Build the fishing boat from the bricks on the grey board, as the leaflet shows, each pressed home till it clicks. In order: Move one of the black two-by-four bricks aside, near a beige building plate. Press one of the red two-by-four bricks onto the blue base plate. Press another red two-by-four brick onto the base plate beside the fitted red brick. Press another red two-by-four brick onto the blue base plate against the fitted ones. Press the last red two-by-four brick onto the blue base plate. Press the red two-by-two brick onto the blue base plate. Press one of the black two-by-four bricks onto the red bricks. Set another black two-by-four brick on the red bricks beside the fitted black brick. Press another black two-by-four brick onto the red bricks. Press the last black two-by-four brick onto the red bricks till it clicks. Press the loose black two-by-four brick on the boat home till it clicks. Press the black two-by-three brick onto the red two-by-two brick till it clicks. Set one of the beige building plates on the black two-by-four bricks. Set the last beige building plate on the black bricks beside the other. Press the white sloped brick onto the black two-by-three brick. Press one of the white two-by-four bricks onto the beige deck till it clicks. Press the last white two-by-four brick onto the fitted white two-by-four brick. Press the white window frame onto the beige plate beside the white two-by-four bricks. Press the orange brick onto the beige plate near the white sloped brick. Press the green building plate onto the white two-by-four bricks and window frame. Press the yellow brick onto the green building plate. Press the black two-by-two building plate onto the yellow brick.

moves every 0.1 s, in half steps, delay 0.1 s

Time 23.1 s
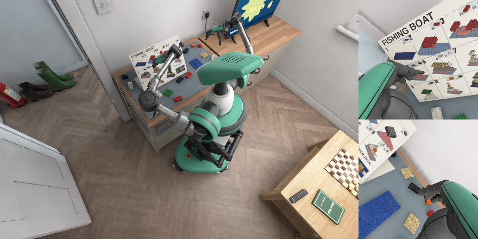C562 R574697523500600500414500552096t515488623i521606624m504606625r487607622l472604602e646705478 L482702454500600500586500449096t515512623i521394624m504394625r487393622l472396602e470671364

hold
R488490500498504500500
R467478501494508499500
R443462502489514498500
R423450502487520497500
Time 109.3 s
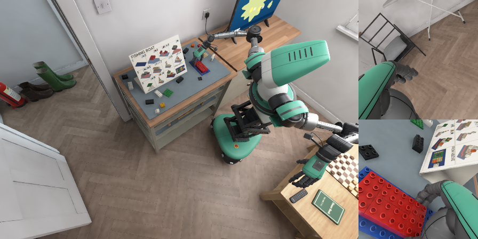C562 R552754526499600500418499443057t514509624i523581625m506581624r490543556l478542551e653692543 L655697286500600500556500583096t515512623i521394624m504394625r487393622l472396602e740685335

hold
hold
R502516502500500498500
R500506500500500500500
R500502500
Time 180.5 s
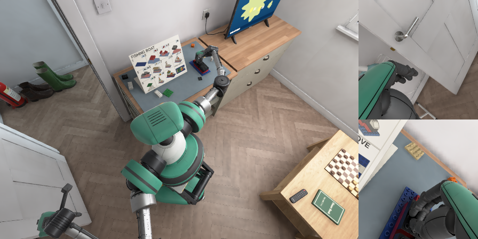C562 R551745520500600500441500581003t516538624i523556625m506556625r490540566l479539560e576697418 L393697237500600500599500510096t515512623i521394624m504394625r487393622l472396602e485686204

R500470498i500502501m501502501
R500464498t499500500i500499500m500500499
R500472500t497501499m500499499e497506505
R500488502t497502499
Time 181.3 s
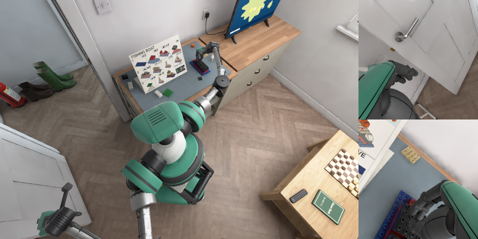C562 R551738519500600500441500581005t515537624i524556626m507557625r490540566l479539560e576697419 L393697237500600500599500510096t515512623i521394624m504394625r487393622l472396602e485686204

R503526495
R503532495
R502526498
R500518498
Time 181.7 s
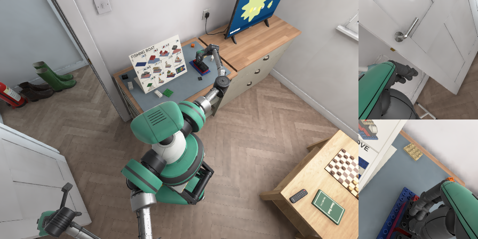C562 R552744519500600500441500581005t515537624i524556626m507557625r490540566l479539560e577697418 L393697237500600500599500510096t515512623i521394624m504394625r487393622l472396602e485686204

R500516498
R500514500
R500518500
R500520502
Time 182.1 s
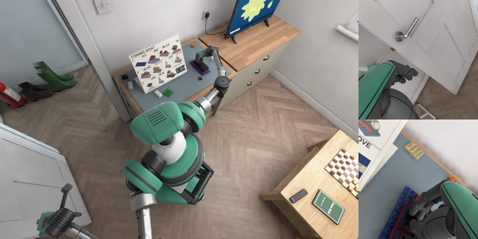C562 R551745518500600501441499581004t514538624i524556626m507556625r490540566l479539560e578698417 L393697236500600500599500510096t515512623i521394624m504394625r487393622l472396602e485685204

Rt502500501m499501501
Ri500500499
hold
Rm500501501
R501524504
R500528502t503498501i500500501
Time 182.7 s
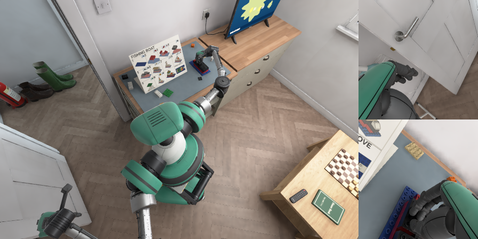C562 R551745518500600501441499581003t514538624i524556625m506556625r490540566l479539560e577698418 L393698236500600500599500510096t515512623i521394624m504394625r487393622l472396602e485685204

R500532502
Rt504498500m501501501
R501524504t504497501
R501508506t505497501
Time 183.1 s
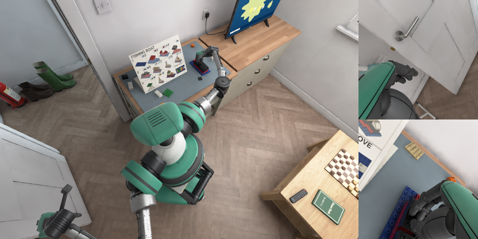C562 R551745518500600501441499581003t513538624i524556626m506555625r490540566l479539560e578698417 L393698236500600500599500510096t515512623i521394624m504394625r487393622l472396602e485685204

R501496504m500502502
R500486502m500503502
R500474500
R502464500t499500500m500500499
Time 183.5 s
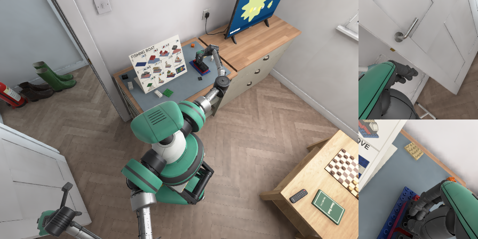C562 R551742519500600500441500581006t518536625i524556626m506558627r490540566l479539560e577697418 L393697237500600500599500510096t515512623i521394624m504394625r487393622l472396602e485686204

R500470500t497501500m500499499
R500486500
hold
hold
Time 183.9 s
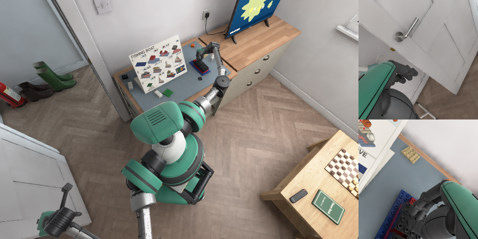C562 R552738519500600500441500581005t515537625i524556626m506557626r490540566l479539560e577697418 L393697237500600500599500510096t515512623i521394624m504394625r487393622l472396602e485686204

hold
R513502475
R528504449
R547504429
R555504419
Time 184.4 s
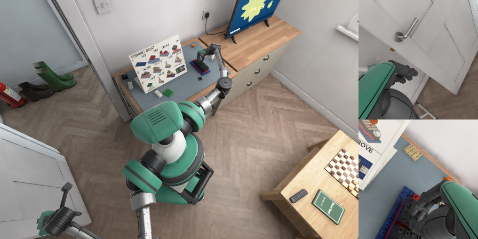C562 R557739510501600500441500581005t515537625i524556626m506557626r490540566l479539560e585695409 L393697237500600500599500510096t515512623i521394624m504394625r487393622l472396602e485685204

R557508419
R552512426
R537518450
R517524476
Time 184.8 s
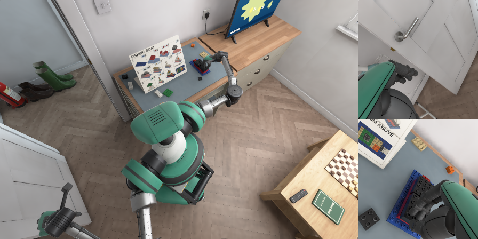C562 R567741496500600501441500581005t515537625i524556626m506557626r490540566l479539560e594695394 L393697237500600500599500510096t515512623i521394624m504394625r487393622l472396602e485685204

R505530493
R500532500
R493520508
R488508513
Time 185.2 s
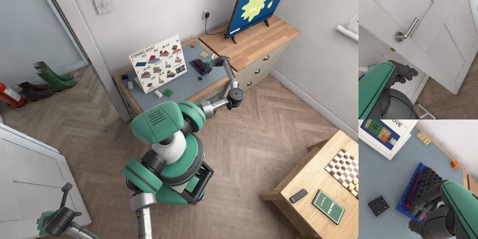C562 R568747495500600500441500581005t515537625i524556626m506557626r490540566l479539560e594696393 L393697237500600500599500510096t515512623i521394624m504394625r487393622l472396602e485686204

R489500515
R493500514
R495500513m500501500
R496500511
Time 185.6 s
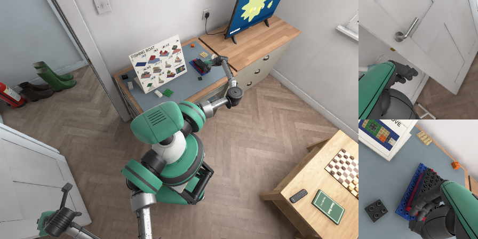C562 R566747497500600500441500581004t515537625i524556626m506555625r490540566l479539560e593696396 L393697237500600500599500510096t515512623i521394624m504394625r487393622l472396602e485686204

R497500507m500502501
Rm500503501
R503496493
R505490487m500503501
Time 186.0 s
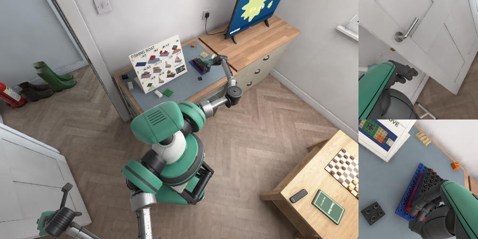C562 R566747498500600500441500581005t515537625i524556626m506556625r490540566l479539560e593696397 L393697237500600500599500510096t515512623i521394624m504394625r487393622l472396602e485686204

R506476489m500501500
R500466500m500499500
R484470524
R471482545
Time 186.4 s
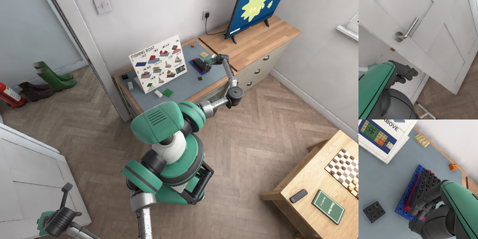C562 R566742497500600500441500581005t515537625i524556626m506557625r490540566l479539560e592695397 L393697237500600500599500510096t515512623i521394624m504394625r487393622l472396602e485685204

R466492552
R471498545
R483502526
hold
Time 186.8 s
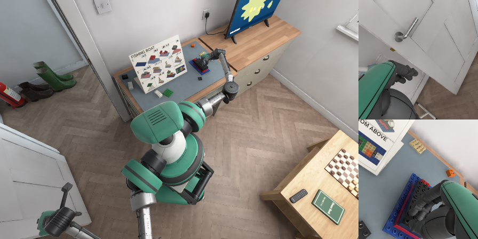C562 R559741507500600499441501581005t515537625i524556626m506556625r490540566l479539560e587695406 L393697237500600500599500510096t515512623i521394624m504394625r487393622l472396602e485686204

hold
hold
R496508509
R490516519
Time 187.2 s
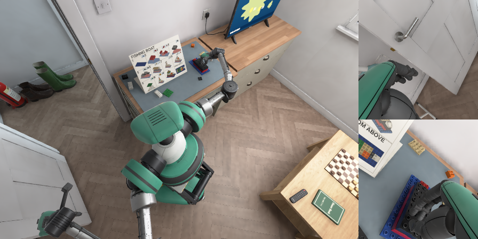C562 R559741507500600500441500581005t515537625i524556626m506556625r490540566l479539560e586695407 L393697237500600500599500510096t515512623i521394624m504394625r487393622l472396602e485686204

R491518514
R497518505
R502516500
R504518497i500501500
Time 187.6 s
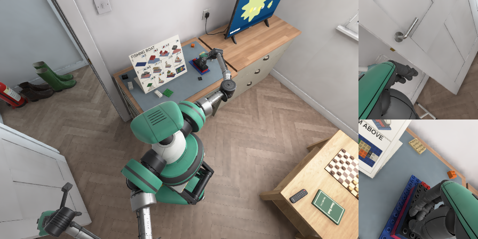C562 R558744510500600500441500581004t515537625i524555625m506556625r490540566l479539560e585696409 L393697237500600500599500510096t515512623i521394624m504394625r487393622l472396602e485685204

R502522498
R504526499
R504524499t500501499
Ri501502500m500502501
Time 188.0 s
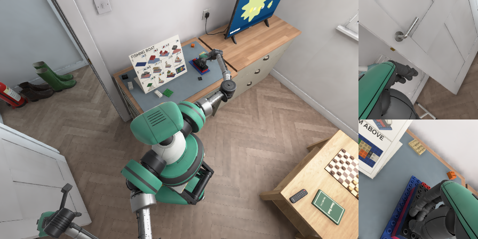C562 R557745510499600502441498581003t515537625i523555625m506555624r490540566l479539560e585696409 L393698236500600500599500510096t515512623i521394624m504394625r487393622l472396602e485685204

Ri501502501m500502502
Rm500503502
Ri500503501
R506528499t501506499i500501500m500500501r500500499l500500499
R506532499t501508498i500499500m500499500r500500497l500500497
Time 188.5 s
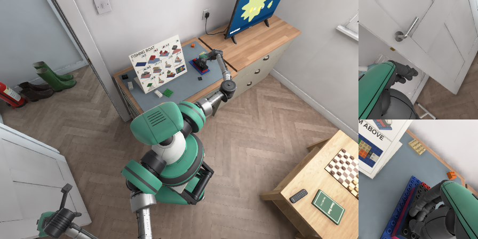C562 R557745510499600502441498581003t515537624i523555624m506555624r490540566l479539559e585696409 L393698236500600500599500510096t515512623i521394624m504394625r487393622l472396602e485685204

Ri500499500l501500497
R504528499t501507498r500500497
R504514499t501506498r500500497l501501498
R504500499t501505498i500500501m500501500l500500498
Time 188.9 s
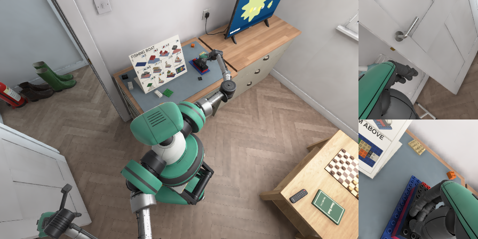C562 R557745510499600501441498581002t515538624i523555625m506554624r490540562l479540556e585696409 L393698237500600500599500510096t515512623i521394624m504394625r487393622l472396602e485686204

R504490499t501503499r500501498l500501498
R502480500m500501501l500500499
R500468498t500496501i500501500m500502501r500500505l500499505
R500464500
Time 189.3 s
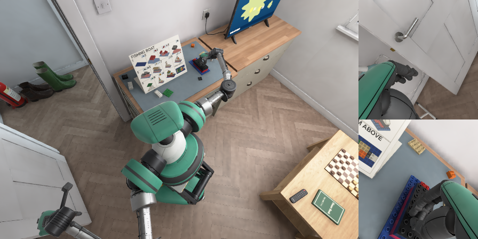C562 R558741510500600500441500581000t515540623i523555625m506556625r490540562l479540556e585695409 L393697237500600500599500510096t515512623i521394624m504394625r487393622l472396602e485686204

R500478500
hold
hold
hold
R504510501497500505500
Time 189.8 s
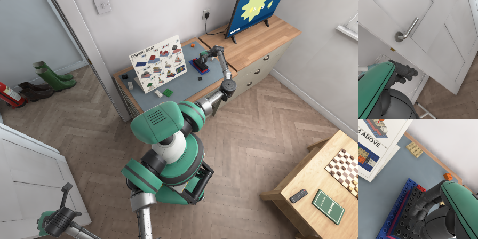C562 R558738510500600500441500581004t515538624i523556625m506557625r490540566l479539560e585695409 L393697237500600500599500510096t515512623i521394624m504394625r487393622l472396602e485686204

R505522503494500509500
R503526504
R500524502
R500518500
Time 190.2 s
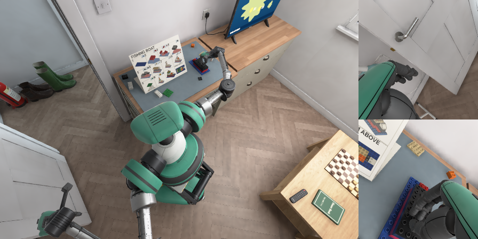C562 R558742510496600497441500581004t515538624i523556625m506557625r490540566l479539560e584696410 L393697237500600500599500510096t515512623i521394624m504394625r487393622l472396602e485686204

R500516500
R500514500
R502516498
R502520498
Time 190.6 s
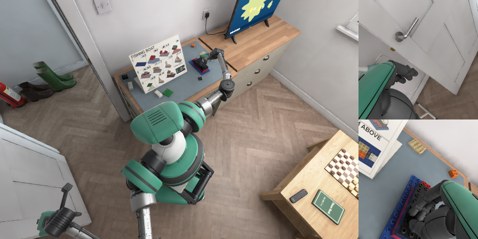C562 R558745510496600498441499581004t515537624i523556625m506556624r490540566l479539560e584697410 L393697237500600500599500510096t515512623i521394624m504394625r487393622l472396602e485685204

R502524500
Rm501501502
hold
Ri501501501
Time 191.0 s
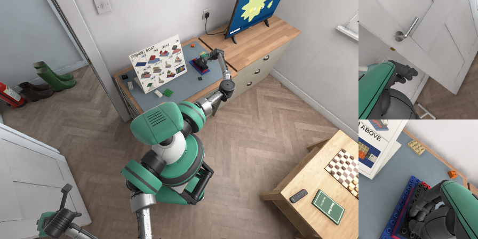C562 R558745510495600499441498581004t515536624i523555625m506554624r490540566l479539560e584697410 L393698237500600500599500510096t515512623i521394624m504394625r487393622l472396602e485685204

Rt499502500m500503503
Ri502502501m500504503
R502528498m500505503
R502532498m501506503
R502534498t500502500i501503501
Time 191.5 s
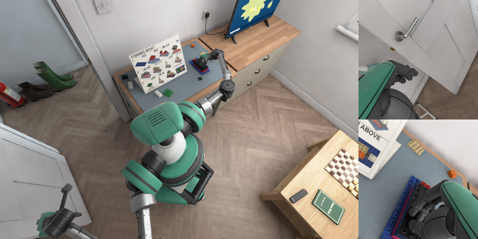C562 R558745510494600500441497581003t515537625i524555625m506553624r490540566l479539560e584697410 L393698236500600500599500510096t515512623i521394624m504394625r487393622l472396602e485685204

R502530498i501504502m501507504
R502516500t500502500
R500500500m500508503
R500492500t500500499i500503501
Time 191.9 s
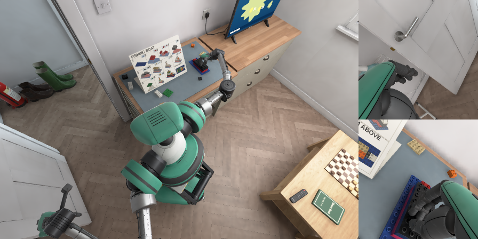C562 R559744510496600498441499581004t515539625i525558626m506557626r490540566l479539560e584697410 L393697237500600500599500510096t515512623i521394624m504394625r487393622l472396602e485686204

R498482500m500507502
R498470498503500495500t500499500i499499499m500503501
R498464498506500491500i499498499m500497499
R500476500m500495498
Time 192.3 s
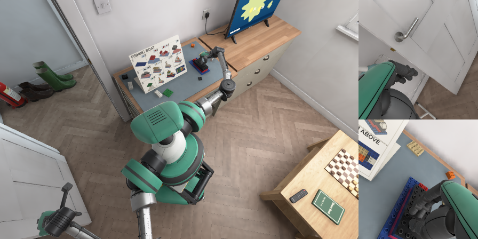C562 R558739510499600500441500581007t515538624i524557626m506561627r490540566l479539560e585695409 L393697237500600500599500510096t515512623i521394624m504394625r487393622l472396602e485686204

hold
hold
hold
hold
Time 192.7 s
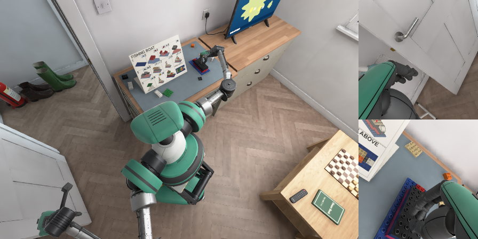C562 R559738510500600500441500581004t515538625i523557626m506557626r490540566l479539560e585695409 L393697237500600500599500510096t515512623i521394624m504394625r487393622l472396602e485686204

hold
R485490487e508504490
R466482474t500497500i500502500m500502500
R440484457500502500500t500492500i500508500m500507500
R416490440500504500500t500487500i500513500m500513500
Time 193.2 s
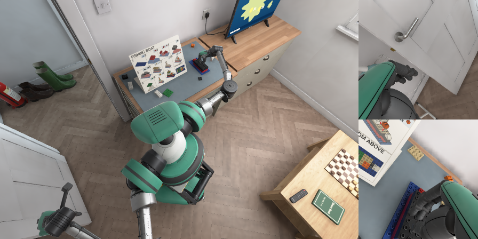C562 R552736505500600500441500581010t515535625i523559626m507560626r490540566l479539560e587694405 L393697237500600500599500510096t515512623i521394624m504394625r487393622l472396602e485685204

R399494427502504500500t500483500i500516500m500516500
R392498422502504500500t500485500i500514500m500514500
R387500419500504500500
R387500419498504500500e502486491
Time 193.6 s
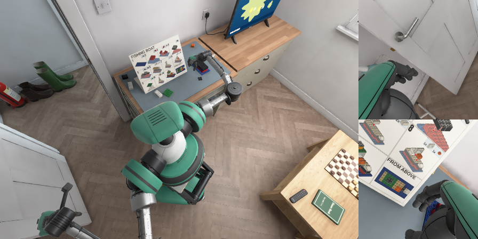C562 R526735486501600501444500583046t515516625i523577626m507577626r490540566l479539560e591689398 L393697237500600500599500510096t515512623i521394624m504394625r487393622l472396602e485685204

R387500419498504500500e495492505
R389500419500504500500e487492517
R387500419500504500500e483496528
R387500419498504500500e474502544
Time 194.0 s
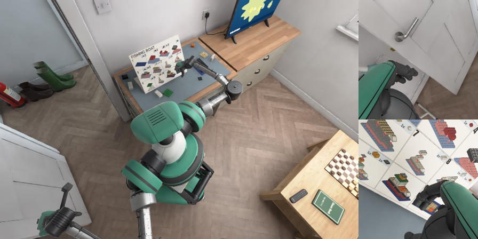C562 R506735470502600502447500585048t515515625i523578626m507578626r490540566l479539560e589687401 L393697237500600500599500510096t515512623i521394624m504394625r487393622l472396602e485686204

R389500419498504500500e465510556
R389500419500504500500e449520570
R387502419500506500500
R388502421
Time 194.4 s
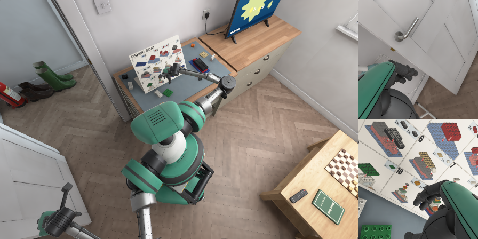C562 R479735450503600502450500587048t515515625i523578626m507578626r490540566l479539560e578691416 L393697237500600500599500510096t515512623i521394624m504394625r487393622l472396602e485686204

R388500421500504498500
R385500426500504498500
R380502433500504500500e343568569
R374502444500504500500e332558547
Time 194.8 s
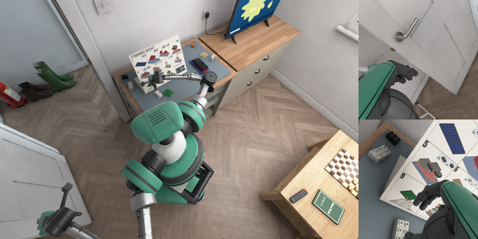C562 R458735437503600502453500588048t515515625i523578626m507578626r490540566l479539560e550705434 L393697237500600500599500510096t515512623i521394624m504394625r487393622l472396602e485686204

R369500462500504498500e333544524
R367502481500504498500e346530505
R369502511500504500500e367514491
R375502538502504500500e386504483
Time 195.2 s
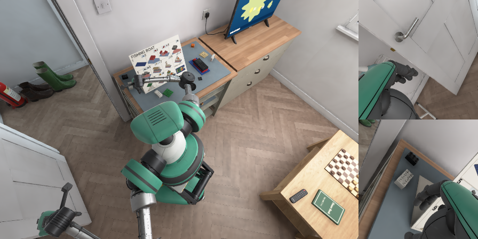C562 R430735433505600502456501590048t515515625i523578626m507578626r490540566l479539560e516712436 L393697237500600500599500510096t515512623i521394624m504394625r487393622l472396602e485685204

R388500568e410492480
R403502592502502500500e424488479
R414500606500504502500e430484476
R421500610500504502500e428480470
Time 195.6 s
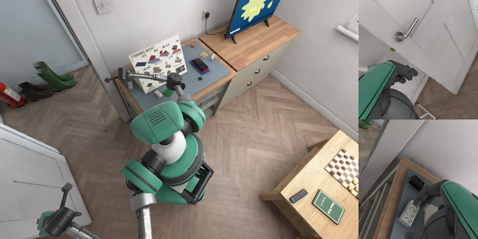C562 R407735450507600501459502591048t515515625i523578626m507578626r490540566l479539560e497709431 L393697237500600500599500510096t515512623i521394624m504394625r487393622l472396602e485685204

R435500601502504502500e432474467
R447502591
R458500584505502503500
R489508586
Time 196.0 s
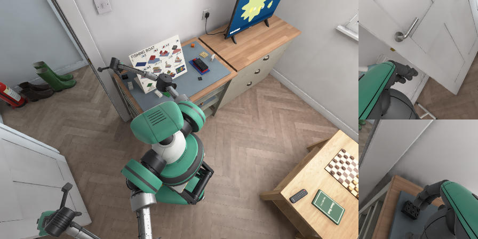C562 R395735469507600501461501592048t515515625i523578626m507578626r490540566l479539560e482703422 L393697237500600500599500510096t515512623i521394624m504394625r487393622l472396602e485685204

R517518582502502502500
R524536558502504502500
R519542531
R511530512
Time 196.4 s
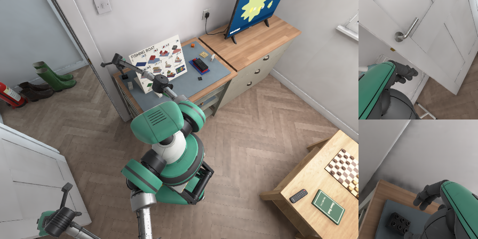C562 R398742481507600502463500593048t515515625i523578626m507578626r490540566l479539560e481704421 L393697237500600500599500510096t515512623i521394624m504394625r487393622l472396602e485685204

hold
hold
hold
hold
R502500502
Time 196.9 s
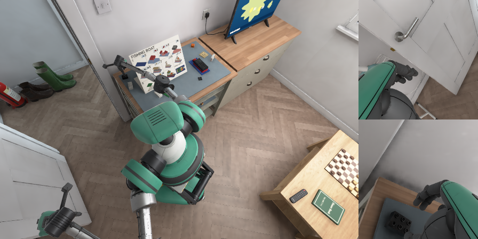C562 R398743481506600503463500593048t515515625i523578626m507578626r490540566l479539560e482705422 L393697237500600500599500510096t515512623i521394624m504394625r487393622l472396602e485685204

R502500502
hold
hold
R497512495
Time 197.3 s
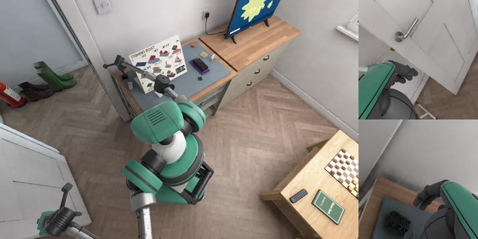C562 R398743482506600503463500593048t515515625i523578626m507578626r490540566l479539560e482705422 L393697237500600500599500510096t515512623i521394624m504394625r487393622l472396602e485685204

R494524489
R493532487500498500500
R496536491
R499536496
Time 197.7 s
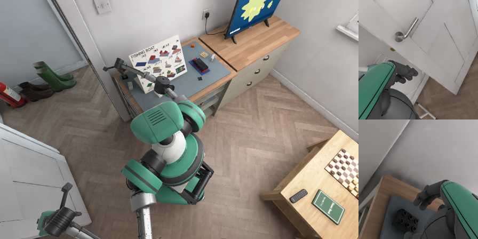C562 R397750479506600503463500593048t515515625i523578626m507578626r490540566l479539560e482708422 L393697237500600500599500510096t515512623i521394624m504394625r487393622l472396602e485685204

R500530498
R500522498
R500512500
R500504500
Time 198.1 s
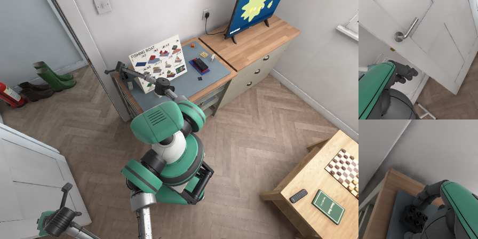C562 R397755479506600503463500593048t515515625i523578626m507578626r490540566l479539560e482711421 L393697237500600500599500510096t515512623i521394624m504394625r487393622l472396602e485685204

hold
Rt500504500i500497500m500497500
Rt500510500i500491500m500491500
Rt500513500i500488500m500487500
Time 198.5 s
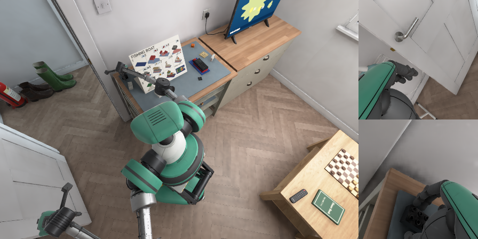C562 R397755479506600503463500593040t515519625i523574626m507574626r490540566l479539560e482711421 L393697237500600500599500510096t515512623i521394624m504394625r487393622l472396602e485685204

Rt500512500i500487500m500487500
Rt500501499i500499499m500499499
Rt501506498i500499499m499499498r500500499l500500499
Rt501512496i499497498m499497497r500500497l501500497
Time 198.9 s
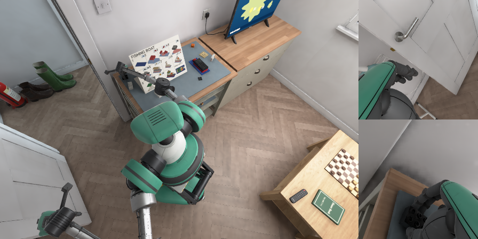C562 R397755479506600503463500593029t515524624i524568625m506568625r490540566l479539559e482711421 L393697237500600500599500510096t515512623i521394624m504394625r487393622l472396602e485685204

Rt501513497i499495499m500495498
Ri499493498m500493498r500500497l501501497
R500492500r500500497l501501497
R500482500r500500497
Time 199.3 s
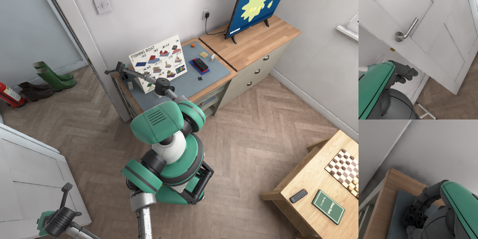C562 R397755479506600503463500593027t515526624i523568625m506568625r490540562l479540555e482711421 L393697237500600500599500510096t515512623i521394624m504394625r487393622l472396602e485685204

R500464500t501512497m500494498r500500497l500500498
R500454500
R500466500r500501497l500500498
hold
